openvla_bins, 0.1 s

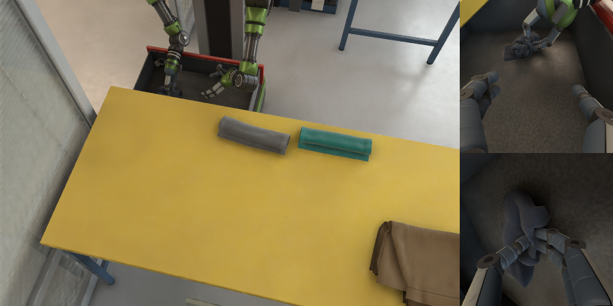R -279 -292 2049, -14 86 49, 27 -44 86, 4, tips 0 -16 146, 12 6 147, -12 5 148. L -94 -306 1980, -79 19 58, 23 -79 57, 109, tips 0 64 146, 12 -63 146, -12 -63 146. Base. Camera 2328, -3 -47 -88

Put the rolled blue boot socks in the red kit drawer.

128 128 128 129 128 128 0 128 128 128 128 128 128 128 128 128 128 128 128 128 128 128 222 128 128 128 128 128 128 128 128 128 128 128 128
